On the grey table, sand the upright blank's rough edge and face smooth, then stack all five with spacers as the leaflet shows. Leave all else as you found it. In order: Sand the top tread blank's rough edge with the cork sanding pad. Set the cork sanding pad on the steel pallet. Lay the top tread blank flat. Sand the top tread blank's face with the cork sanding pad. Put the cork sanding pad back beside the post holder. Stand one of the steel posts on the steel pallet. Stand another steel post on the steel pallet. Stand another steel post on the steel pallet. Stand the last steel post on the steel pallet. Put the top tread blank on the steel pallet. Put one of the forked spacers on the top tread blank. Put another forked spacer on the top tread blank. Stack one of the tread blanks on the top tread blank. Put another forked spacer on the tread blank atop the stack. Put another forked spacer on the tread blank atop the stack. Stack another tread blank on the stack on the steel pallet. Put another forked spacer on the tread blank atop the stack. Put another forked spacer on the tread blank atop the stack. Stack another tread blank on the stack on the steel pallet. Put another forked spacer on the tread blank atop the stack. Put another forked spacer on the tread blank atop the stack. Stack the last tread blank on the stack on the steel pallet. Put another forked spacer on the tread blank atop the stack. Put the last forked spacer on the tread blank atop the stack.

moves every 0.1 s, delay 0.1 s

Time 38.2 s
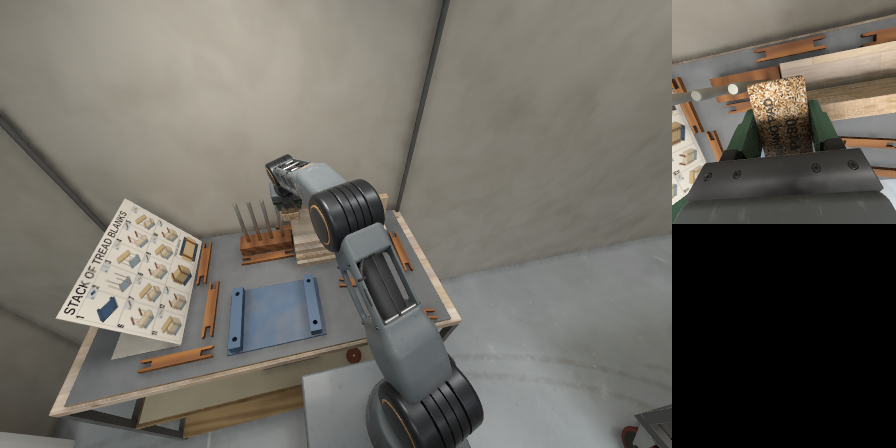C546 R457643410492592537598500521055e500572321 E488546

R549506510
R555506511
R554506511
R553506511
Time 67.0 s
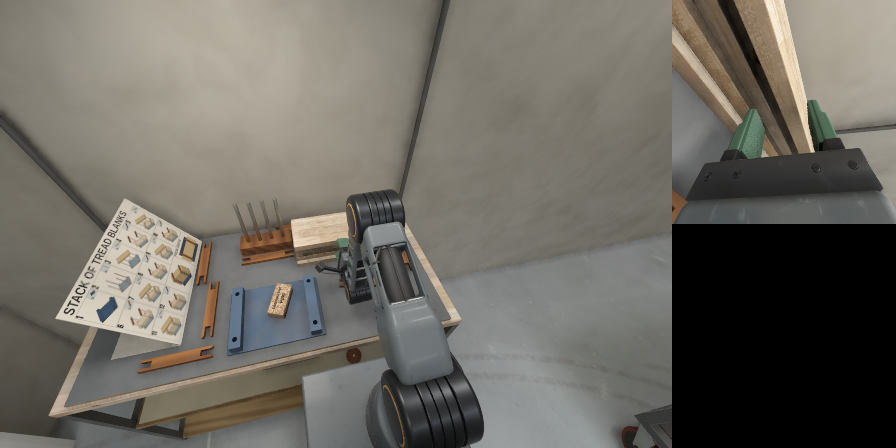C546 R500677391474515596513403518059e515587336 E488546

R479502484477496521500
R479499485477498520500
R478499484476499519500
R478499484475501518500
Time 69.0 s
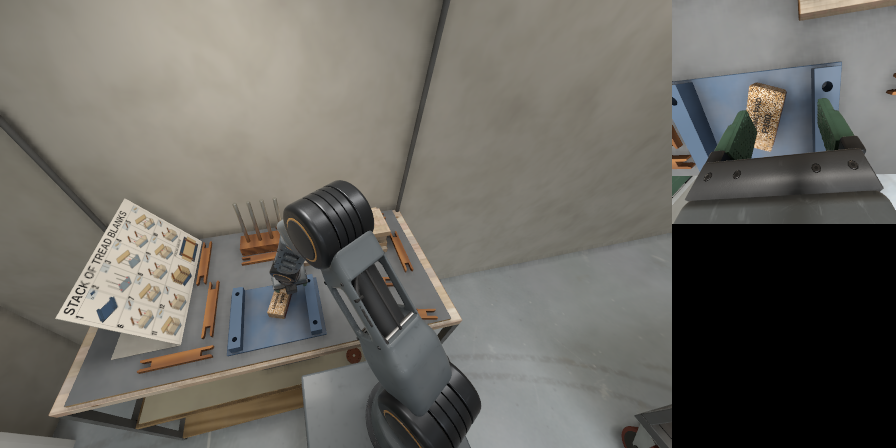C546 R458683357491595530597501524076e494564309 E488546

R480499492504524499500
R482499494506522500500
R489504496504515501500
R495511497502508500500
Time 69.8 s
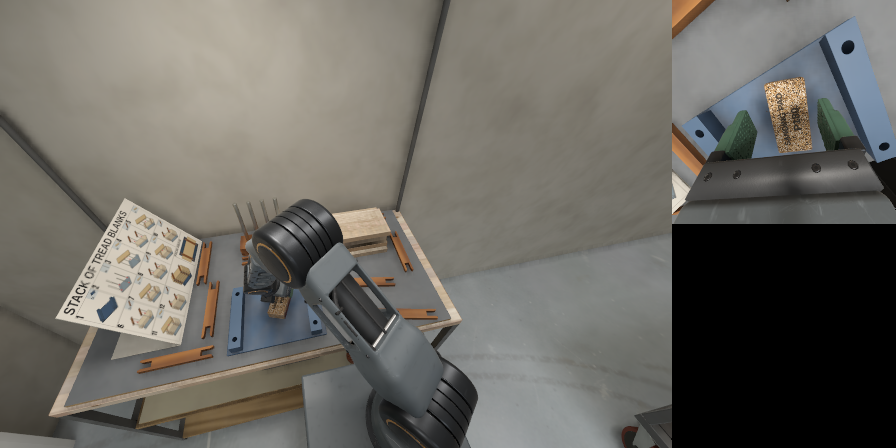C546 R449686353505593537599500487076e483570305 E488546

hold
R501506499501500500500
R503512498
R503520497
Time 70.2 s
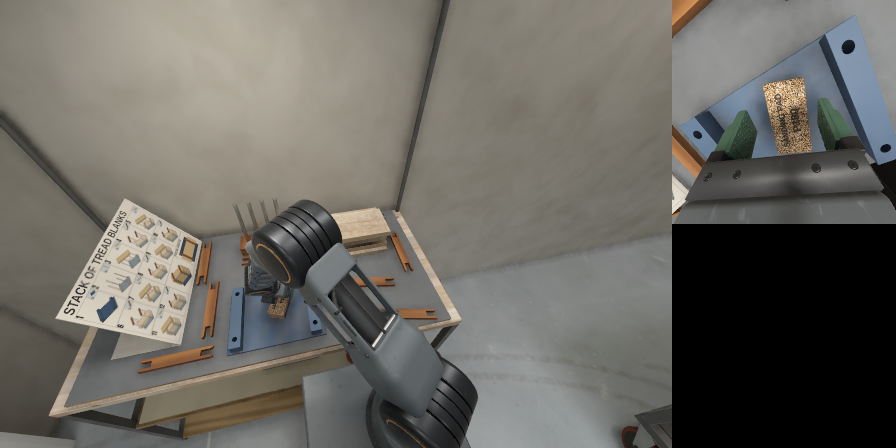C546 R450688353505593537599500487076e483570305 E488546

R503523498
R501521499
R500515500
R500508499
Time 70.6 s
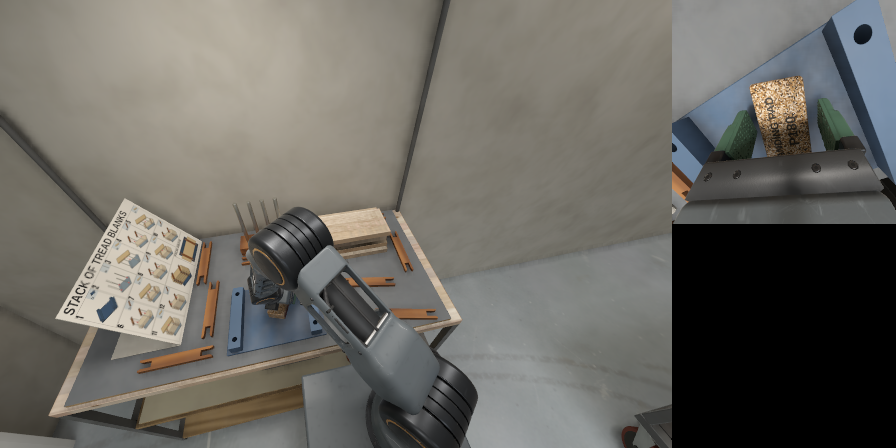C546 R451696352505593537599500487076e480576308 E488546

R501503499
hold
R500500500500500500460
R500500501500500500460
R500500500500500500460
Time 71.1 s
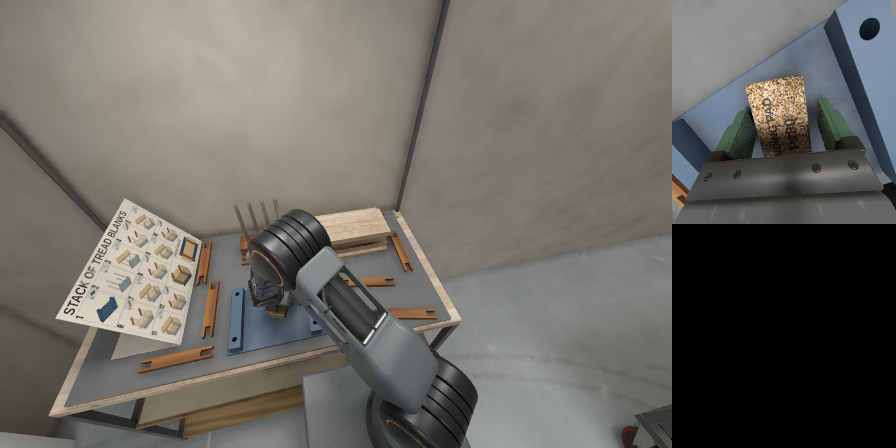C546 R451698352505593537599500487076e479577308 E488546

hold
R500500500500500500460
R500500500500500500460
R500500500500500500460
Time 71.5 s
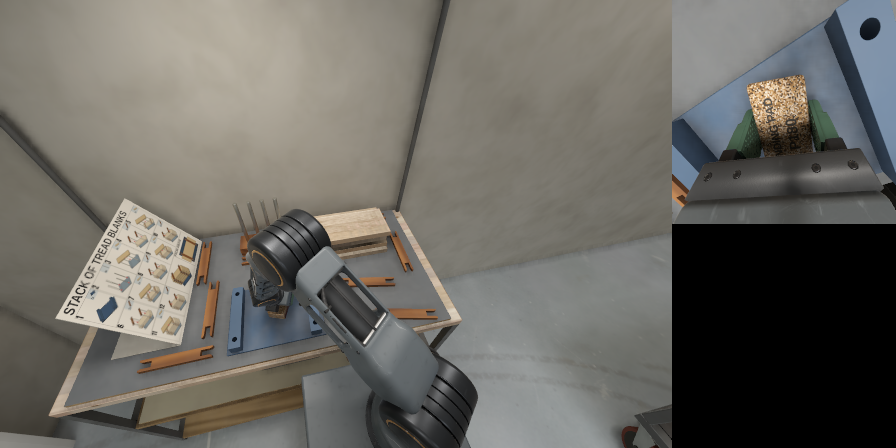C546 R451698352505593537599500487056e479577308 E488546

R500500500500500500490
R500500500500500500490
R500500500500500500490
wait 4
R500492500
R500483502
R501471507500499500500
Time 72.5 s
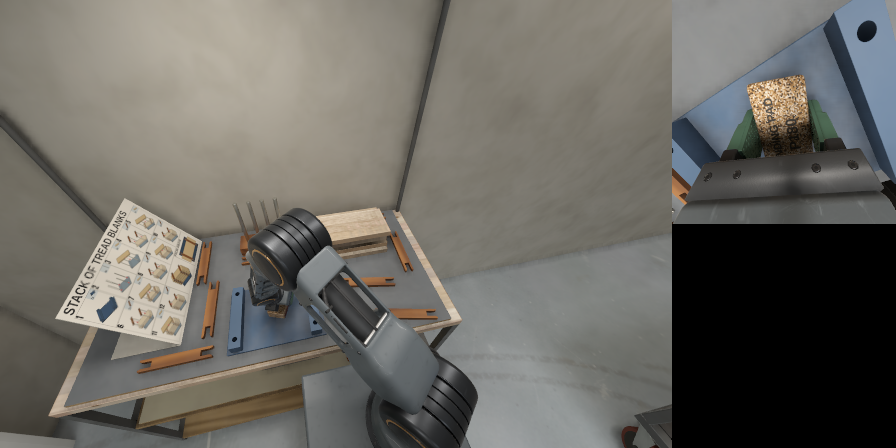C546 R451696352505593537599500487055e480577308 E488546

R503462513500498500500
R504456522500497500500
R505456529500496500500
R505458534500494500500
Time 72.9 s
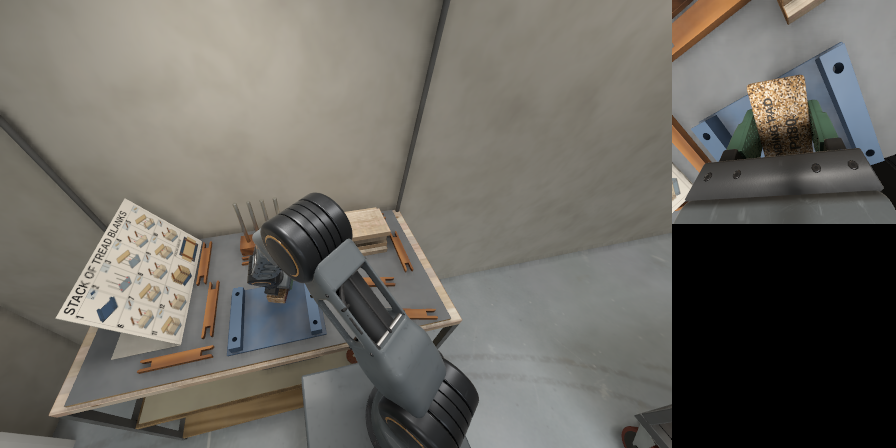C546 R452680359503593538600500491055e486567306 E488546

R505461537500492500500
R506471542500490500500
R507482548500489500500
R509491552501488500500
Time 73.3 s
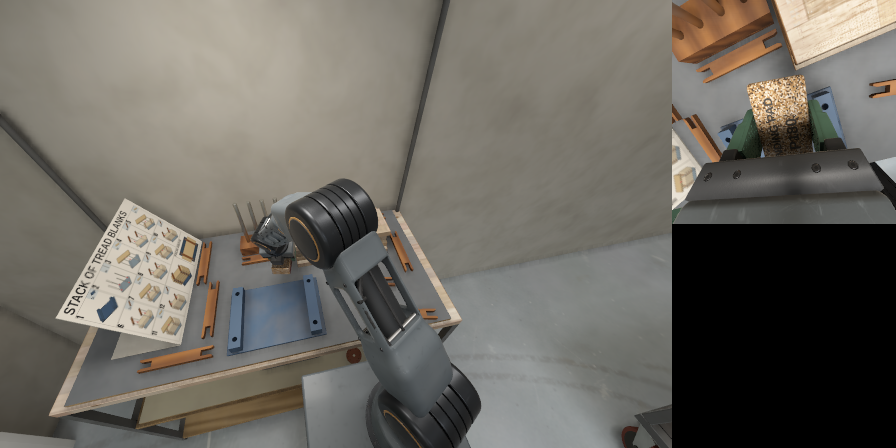C546 R454665376499593537600500503055e495563308 E488546

R511496552501488500500
R511500546501490500500
R509503539500492500500
R505507524500495500500
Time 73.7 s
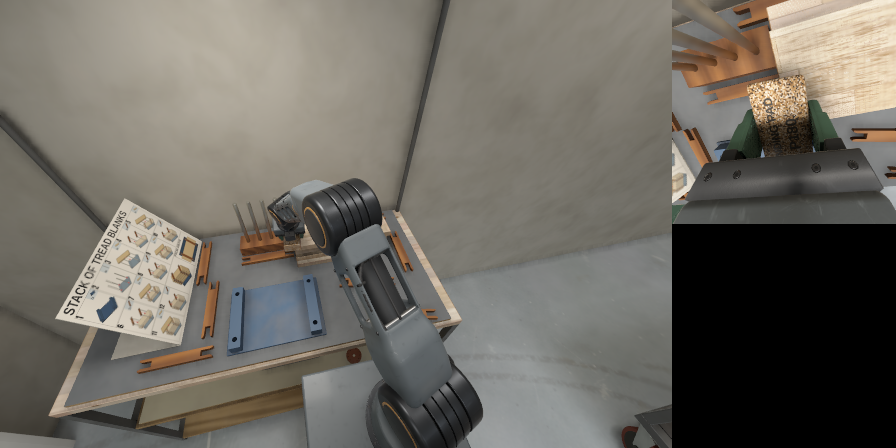C546 R458664396493593537598500518055e498569317 E488546

R502511510
R500508502
R500503500
hold
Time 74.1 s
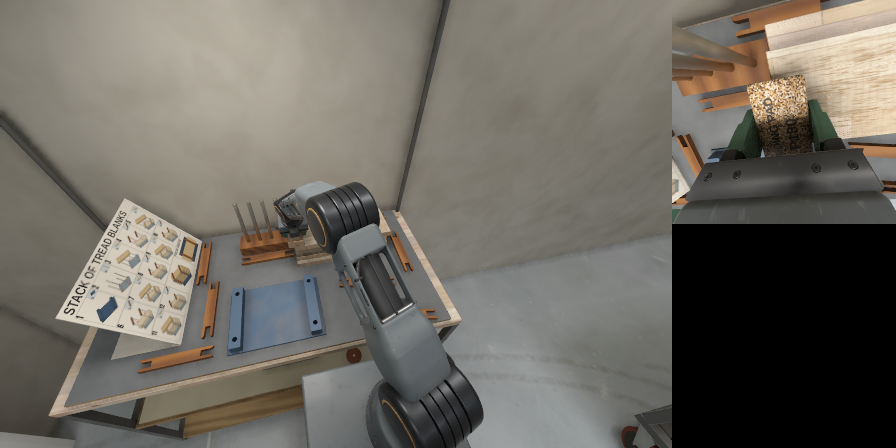C546 R459667401492593537598500521055e499574322 E488546

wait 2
R500501499
R500503497
R500505496
R500505498
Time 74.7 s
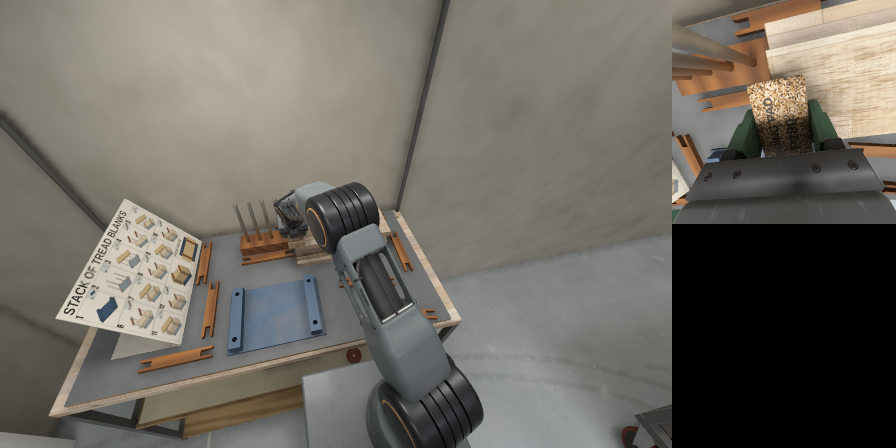C546 R459668400492593537598500521055e498574322 E488546

R500505500
R500506500
R500506500
R500507500
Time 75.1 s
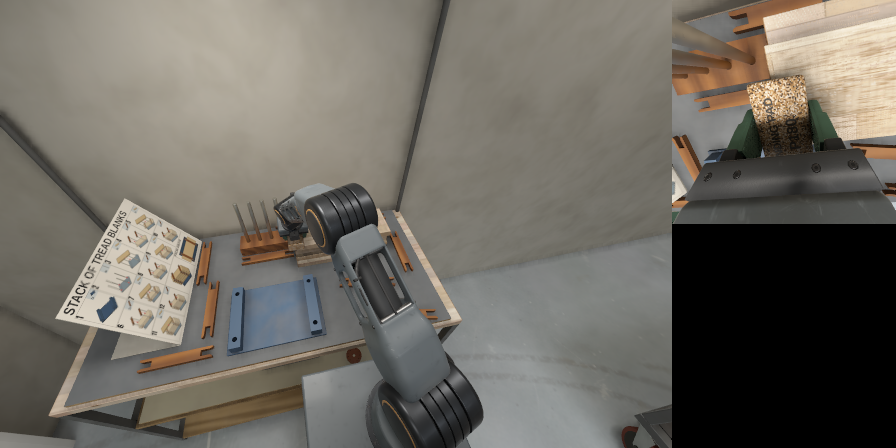C546 R459670400492593537598500521055e498575322 E488546

R511506502
R531506507
R548506511
R555506512
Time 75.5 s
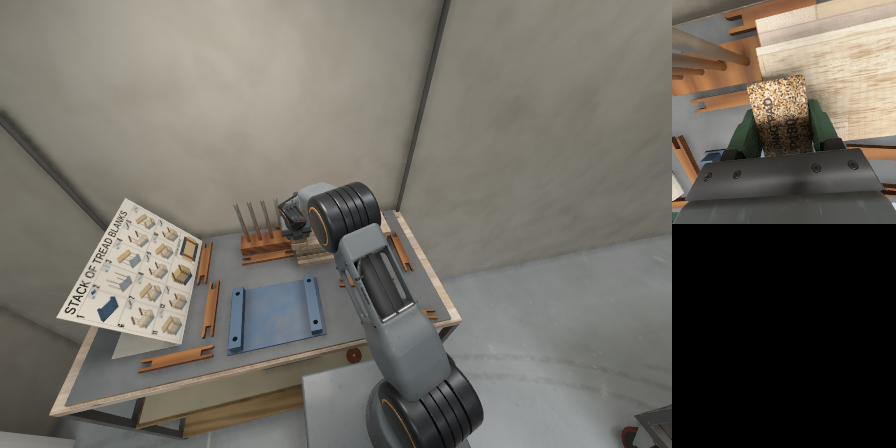C546 R464670401492593537598500521055e501574323 E488546

R554506512
R553505511
R554505512
R554505512
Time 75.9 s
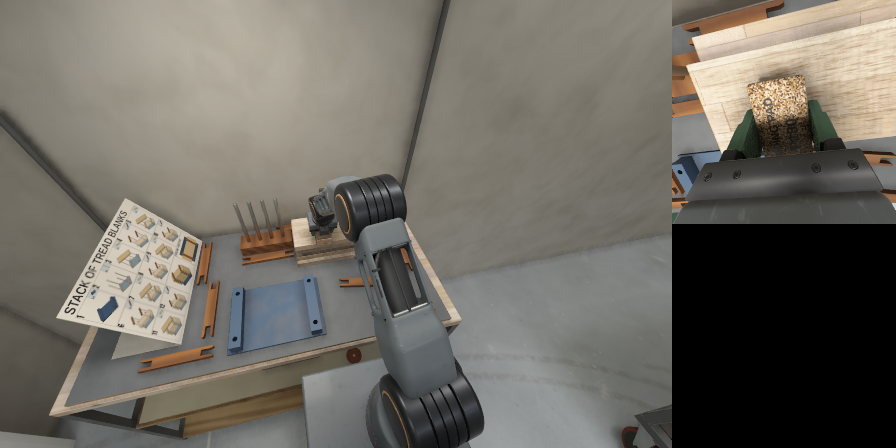C546 R486670406492593537598500521055e511571326 E488546

R553505511
R553506511
R553506512
R553506512
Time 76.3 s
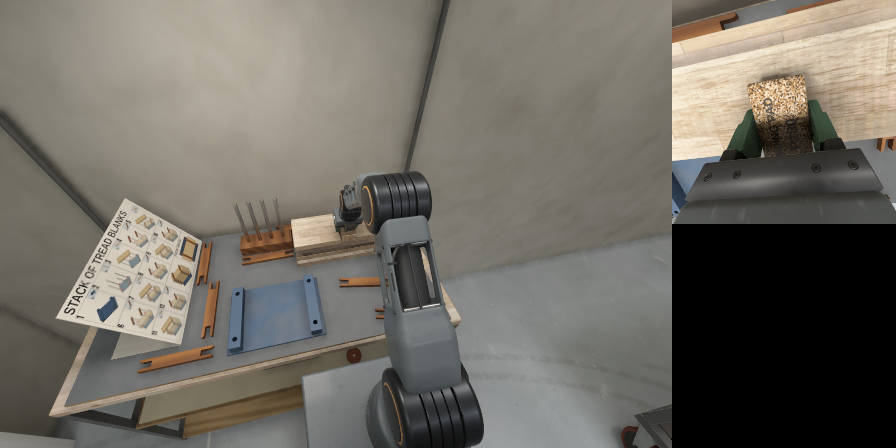C546 R507670411492593537598500521055e522571328 E488546

R553506512
R553506511
R553506511
R552506511
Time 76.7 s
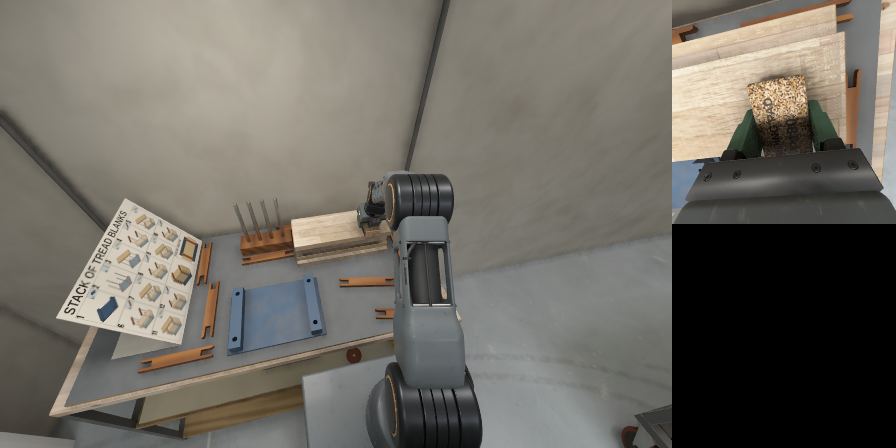C546 R529670416492593537598500521055e532573330 E488546

R530506507
R490505497
R458505490
R445505487
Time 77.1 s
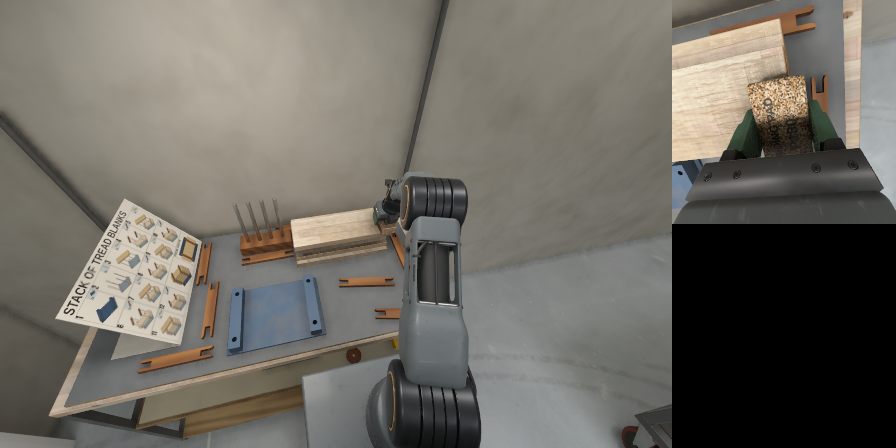C546 R539670418492593537598500521055e536575331 E488546

R445506487
R445506487
R444505486
R443505486
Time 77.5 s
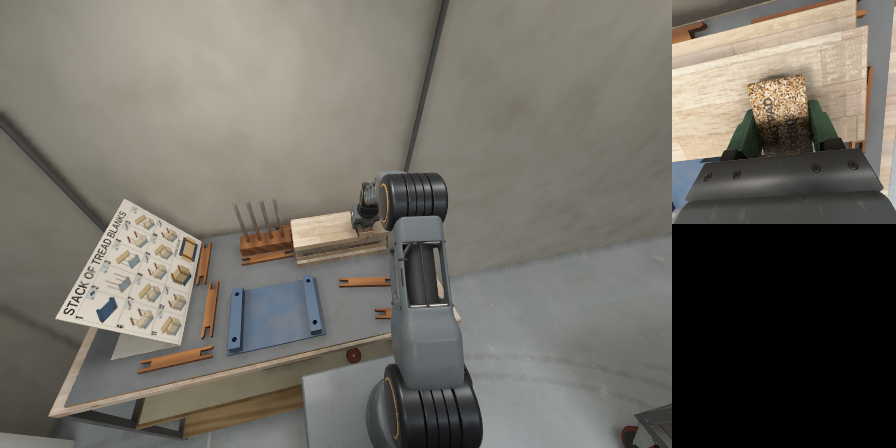C546 R517670413492593537598500521055e526572329 E488546

R444505487
R446506487
R446506487
R446506487
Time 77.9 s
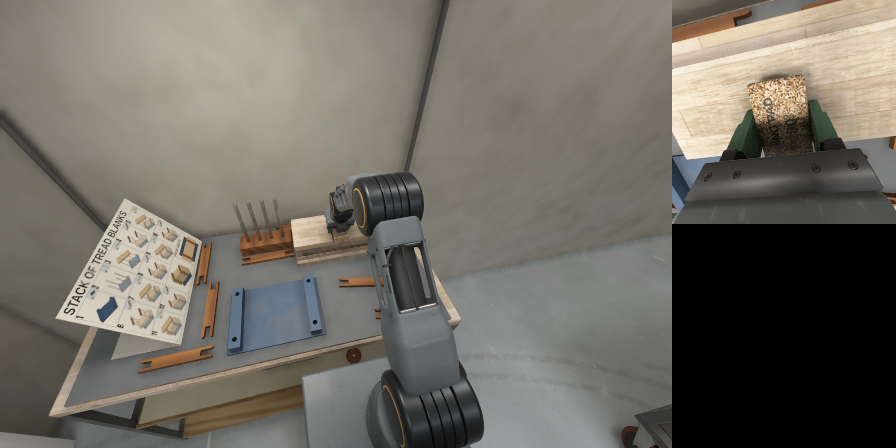C546 R495670408492593537598500521055e515571327 E488546

R445506487
R445506486
R445505486
R445505487
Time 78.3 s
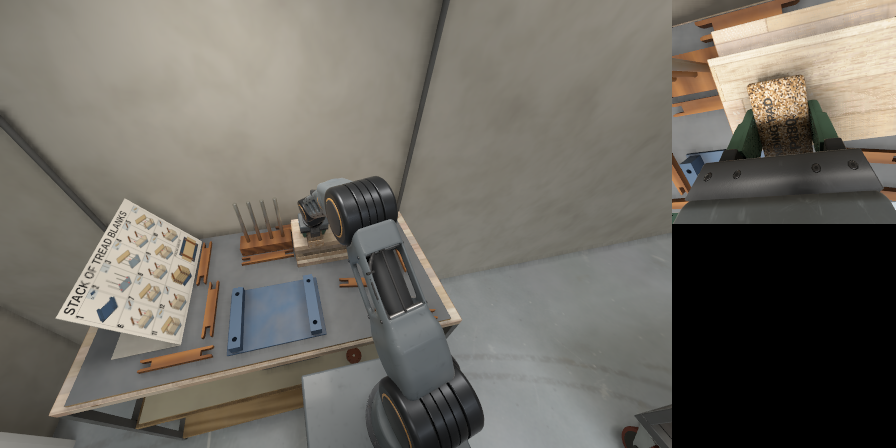C546 R473670403492593537598500521055e504572324 E488546

R469505492
R510505501
R542506509
R555506512
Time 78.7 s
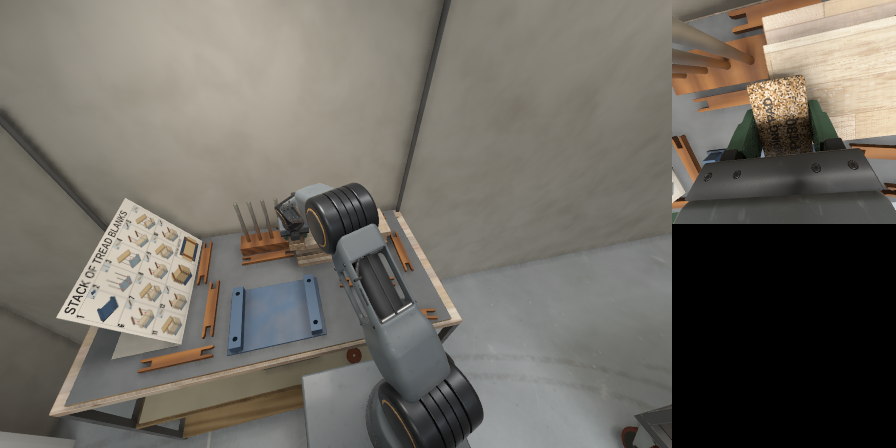C546 R462670400492593537598500521055e500574323 E488546

R555506512
R556506513
R556506513
R555506512
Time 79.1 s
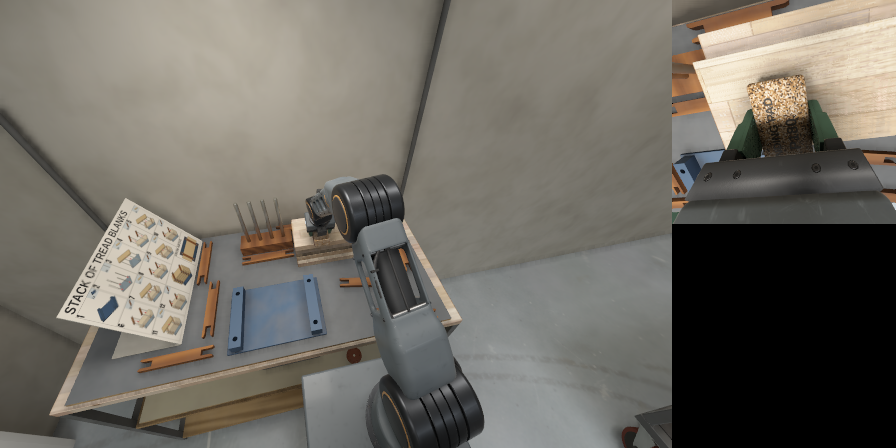C546 R484670406492593537598500521055e510571325 E488546

R555506512
R555506512
R554506512
R554506512
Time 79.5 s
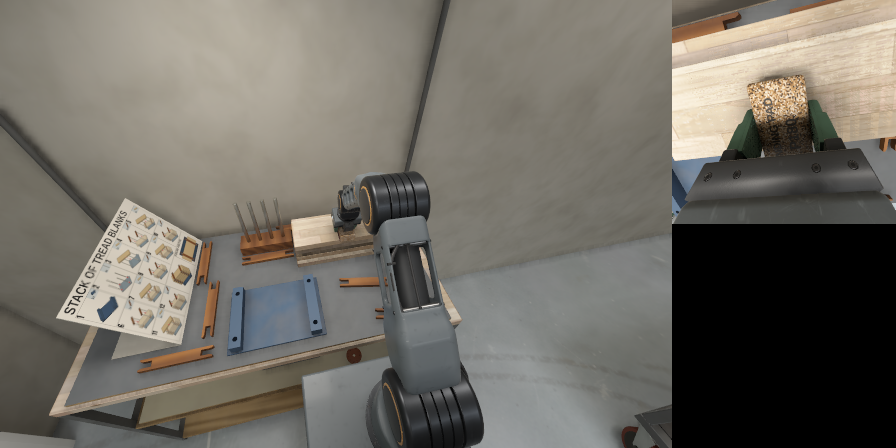C546 R506670411492593537598500521055e521571328 E488546

R555506512
R555506512
R555506512
R554506512
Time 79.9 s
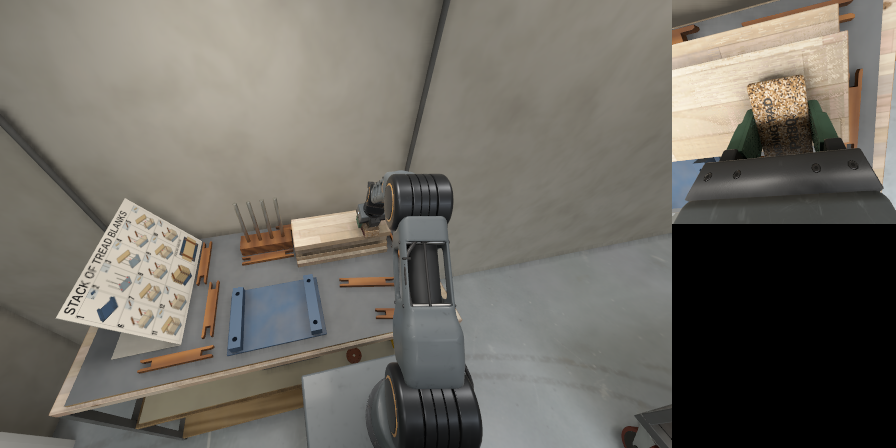C546 R528670416492593537598500521055e532573330 E488546

hold
R492506497
R460506490
R447505487
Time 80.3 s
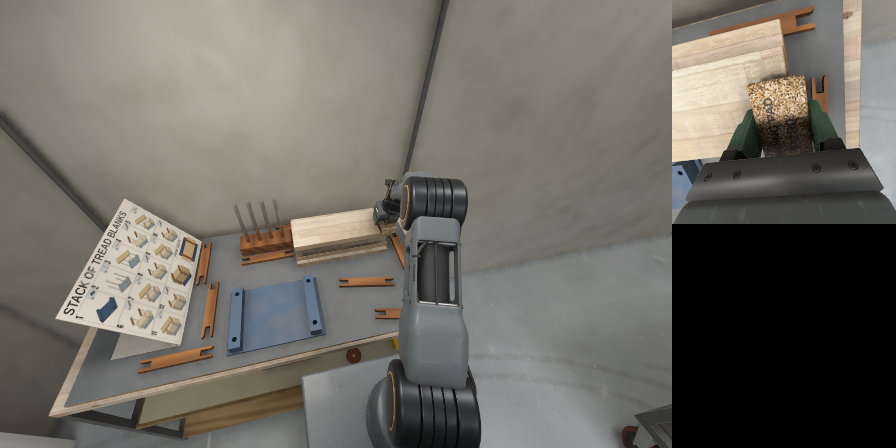C546 R539670418492593537598500521055e537575331 E488546

R445505487
R446506488
R446506487
R446505487
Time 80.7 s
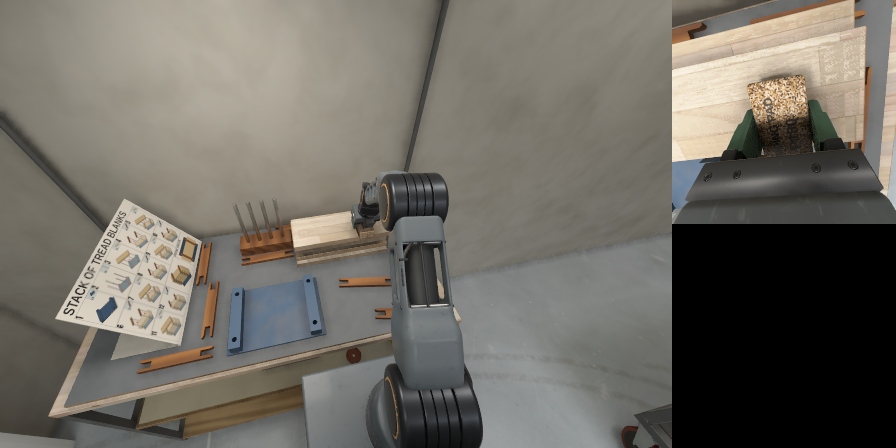C546 R518670414492593537598500521055e526572329 E488546

R447505487
R448505487
R448506487
R447506487
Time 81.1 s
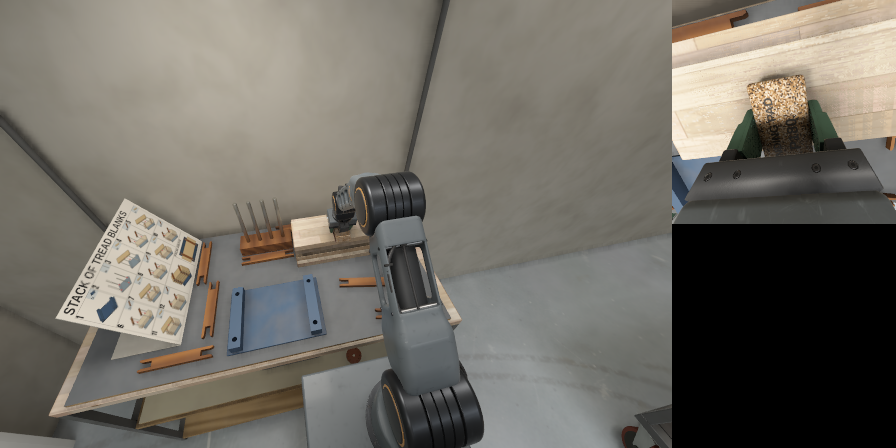C546 R497670409492593537598500521055e516571327 E488546

R446506487
R446506487
R447506487
R447506488
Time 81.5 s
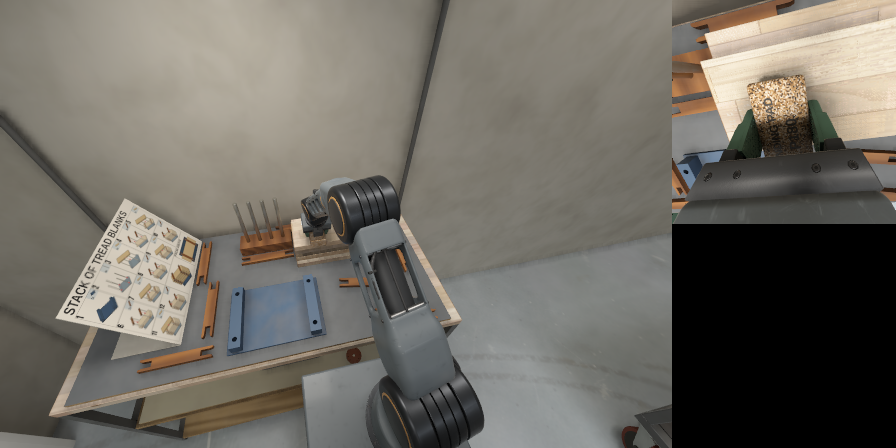C546 R475670404492593537598500521055e505572324 E488546

R458505490
R478505494
hold
hold
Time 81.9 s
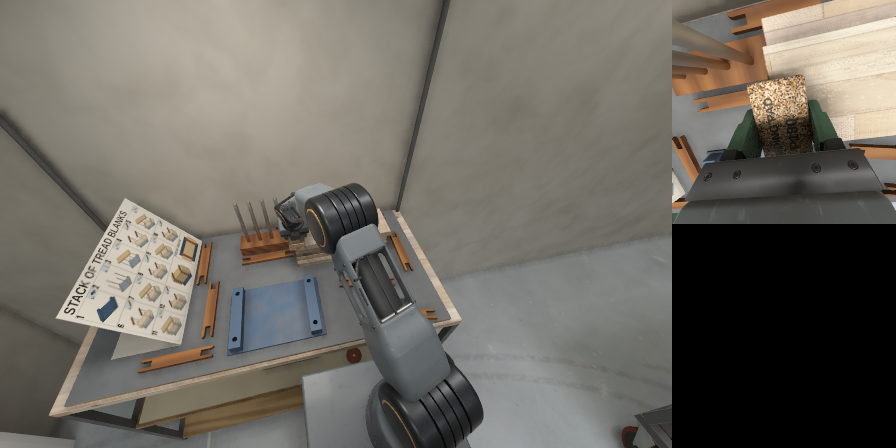C546 R460670400492593537598500521055e498575322 E488546

R502506502
R515506515
R530506530
R540506537
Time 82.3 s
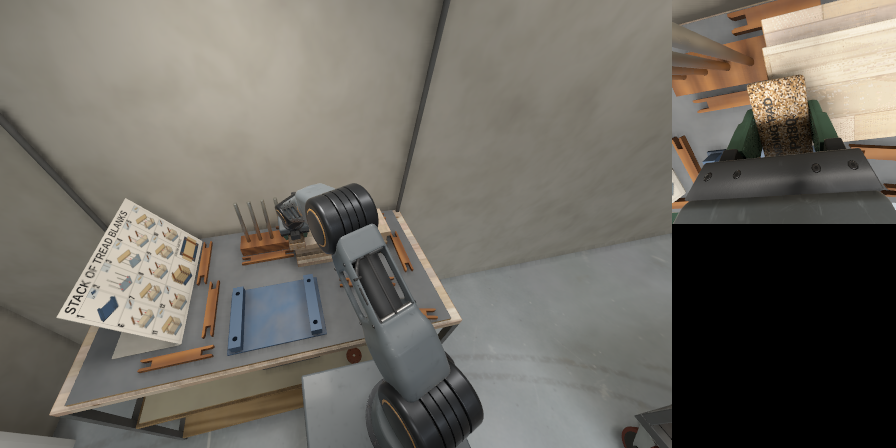C546 R462670402492593537598500521055e499575324 E488546

R544506534
R548506525
R553506517
R556506513
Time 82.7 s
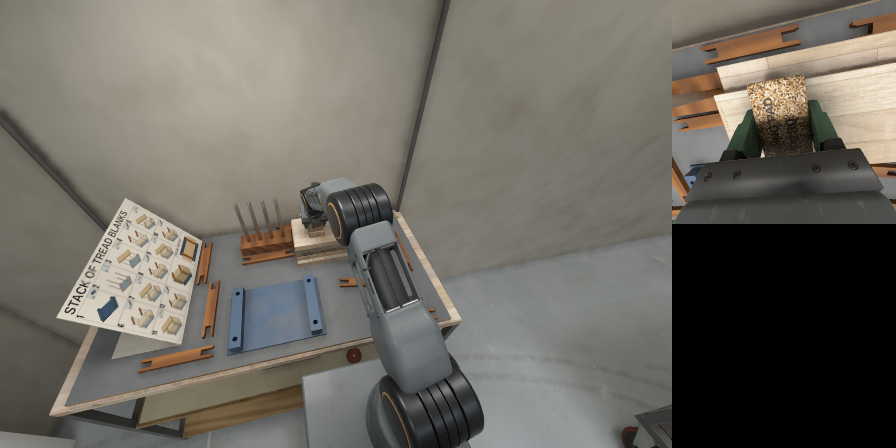C546 R479670415492593537598500521055e508579330 E488546

R555506512
R554506512
R554506512
R555506512
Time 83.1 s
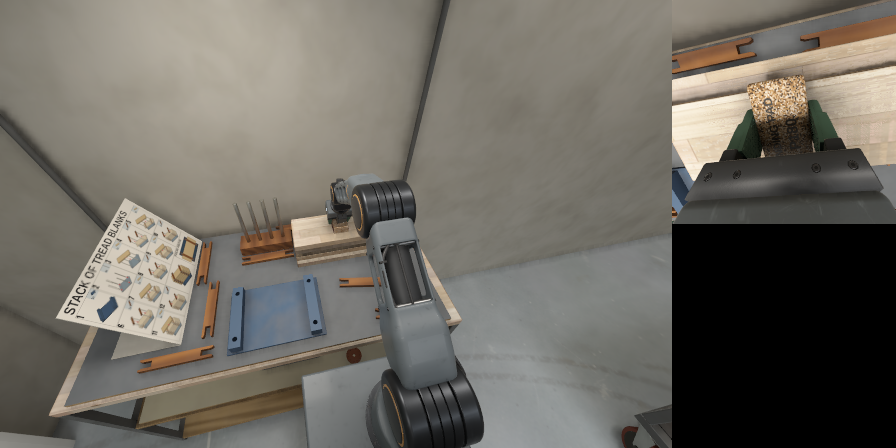C546 R501670421492593537598500521055e518578333 E488546

R555506512
R555506512
R555506512
R555506513
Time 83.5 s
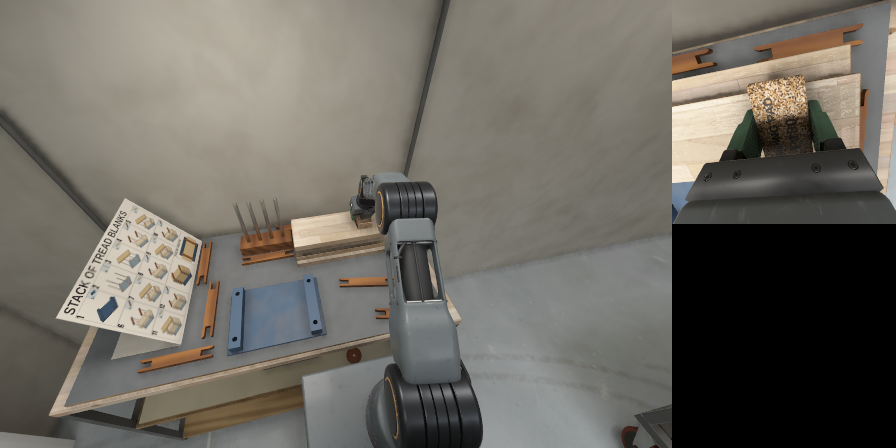C546 R523670426492593537598500521055e529581335 E488546

R548506511
R512506502
R472507493
R448507488
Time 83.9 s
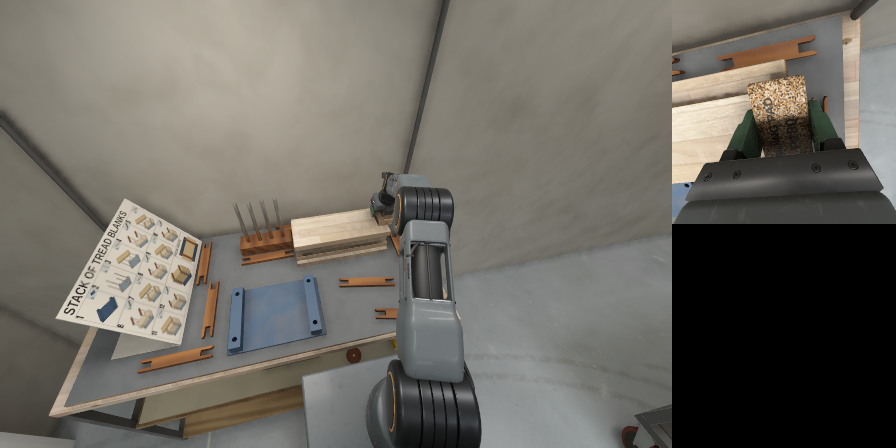C546 R539670429492593537598500521055e536584337 E488546

R443506486
R444506486
R444506487
R444506487
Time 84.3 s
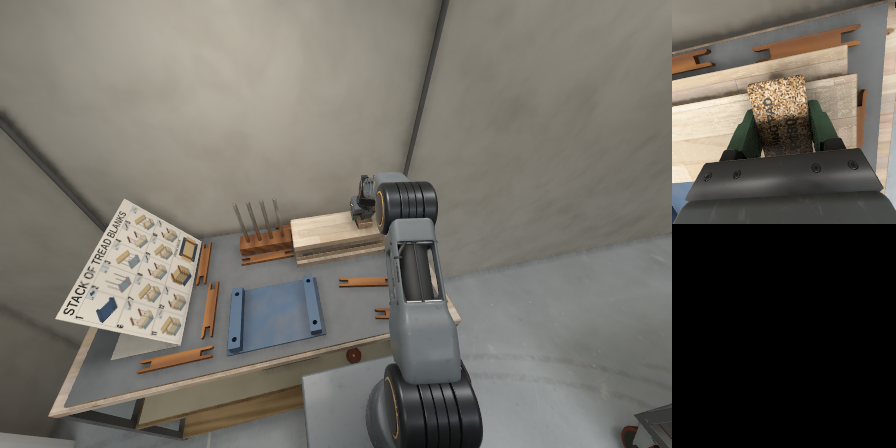C546 R517670425492593537598500521055e526580334 E488546

R444506487
R446506487
R446506486
R446506486
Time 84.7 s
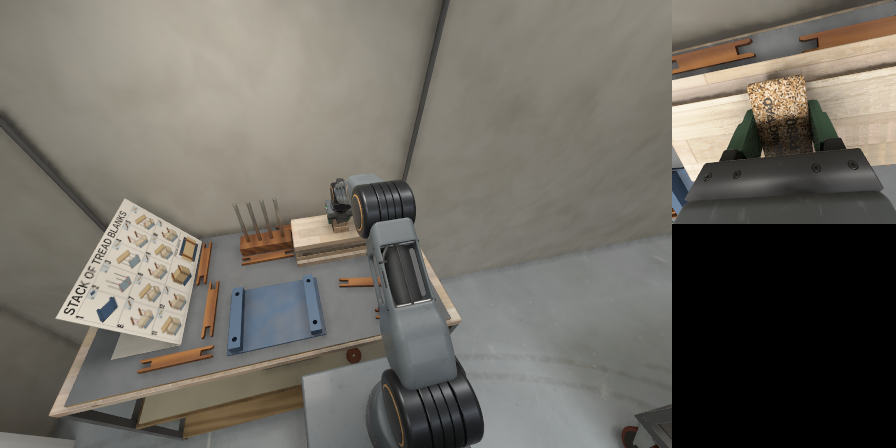C546 R495670420492593537598500521055e515579332 E488546

R444506486
R445506487
R445506487
R445506487
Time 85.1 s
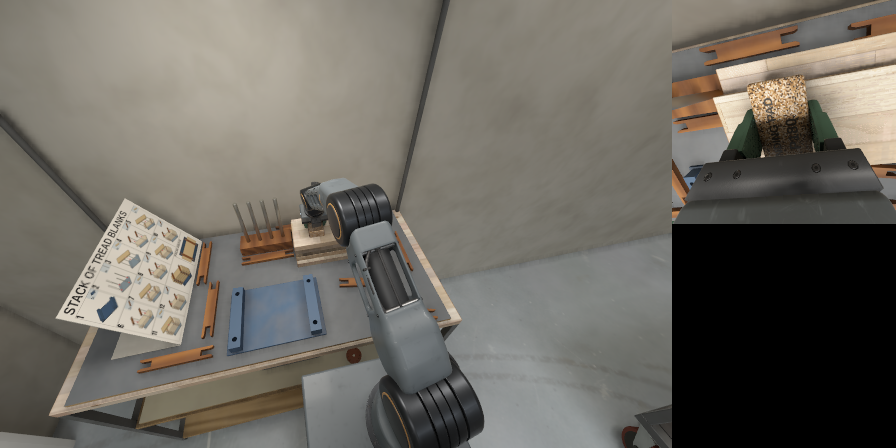C546 R473670414492593537598500521055e505580329 E488546

R452506488
R488506496
R528506506
R551506512
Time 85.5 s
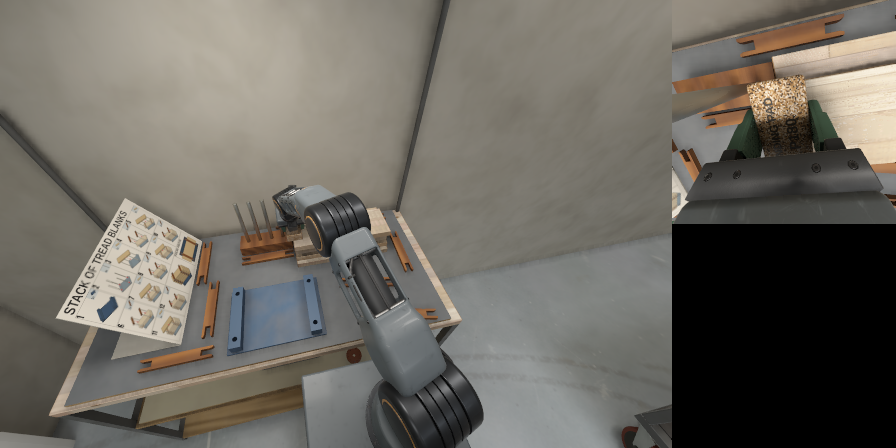C546 R458670411492593537598500521055e498583328 E488546

R556506513
R555506512
R556507512
R556506512
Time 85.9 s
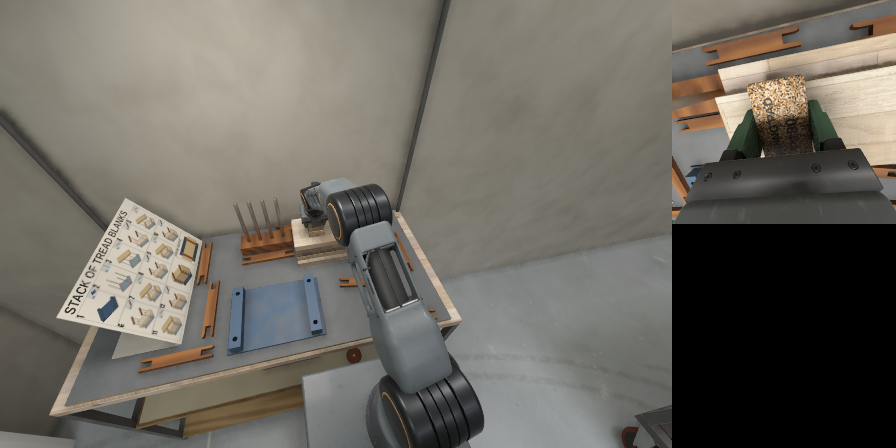C546 R479670416492593537598500521055e508579330 E488546

R555506512
R554506512
R554506512
R555506512
